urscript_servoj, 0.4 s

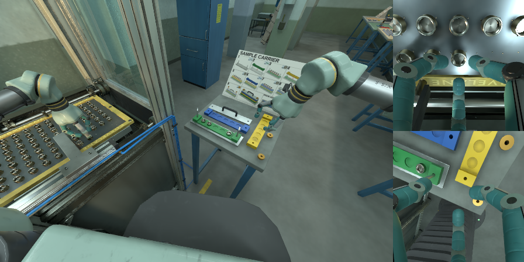R joints 97 49 -88 105 -117 97 -25, 531 -219 160, 20 18 -96, -60 -76 -27, 48, tips 0 -47 147, 21 12 147, -21 12 147. L joints 96 77 -99 79 -121 105 -29, 435 583 78, 0 -1 -100, 100 3 0, 32, tips 0 24 146, 21 -12 146, -21 -12 147. Torso joints 398. Base. Head 8 47. Camera 104 13 532, 67 9 -73, 14 -99 0
servoj([1.6959, 0.8618, -1.5323, 1.8244, -2.0365, 1.6923, -0.4390]) # right
rq_move(168) # right
set_thumb([0.000, -0.047, 0.147]) # right
set_index([0.021, 0.012, 0.147]) # right
set_middle([-0.021, 0.012, 0.147]) # right
servoj([1.6773, 1.3411, -1.7299, 1.3869, -2.1110, 1.8366, -0.5075]) # left
rq_move(198) # left
set_thumb([0.000, 0.024, 0.146]) # left
set_index([0.021, -0.012, 0.146]) # left
set_middle([-0.021, -0.012, 0.147]) # left
set_torso([0.398])
set_base([0.000, 0.000, 0.0000])
set_head([0.1402, 0.8210])

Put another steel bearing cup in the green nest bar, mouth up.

rq_move(169) # right
set_index([0.022, 0.012, 0.146]) # right
set_middle([-0.022, 0.013, 0.147]) # right
servoj([1.6133, 1.3331, -1.7270, 1.3792, -2.0838, 1.7564, -0.4694]) # left
set_index([0.020, -0.012, 0.147]) # left
set_base([0.000, 0.000, -0.0001])
set_head([0.1379, 0.8207])
